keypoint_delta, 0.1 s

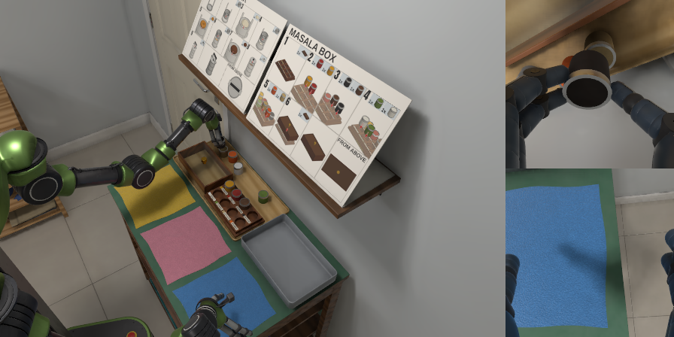R -65 1209 537, 48 82 31, 55 0 -84, 126, tips 0 -75 146, 12 74 147, -12 74 147. L -151 1226 1349, 24 97 1, -1 0 100, 34, tips 0 25 145, 12 -26 146, -12 -26 147. Base. Camera 1343, 0 72 69, 100 0 0

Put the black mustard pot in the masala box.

R500500500500500500500500500 L517500459501500482498500511t500487496i500510498m500510497
